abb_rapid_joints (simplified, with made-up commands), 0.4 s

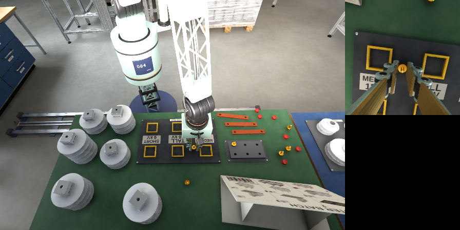R joints -8 53 110 0 17 28, 748 102 40, 0 0 -100, -33 -94 0, 21. Torso joints 202. Base. Camera 1078 -78 852, -56 14 -82, 32 94 -6
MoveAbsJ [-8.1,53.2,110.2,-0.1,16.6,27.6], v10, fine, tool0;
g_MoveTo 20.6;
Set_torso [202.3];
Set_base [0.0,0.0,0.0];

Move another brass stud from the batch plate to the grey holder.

MoveAbsJ [-12.1,51.3,104.9,-0.2,23.8,31.7], v200, fine, tool0;
g_MoveTo 0.0;
Set_base [0.0,0.1,0.0];
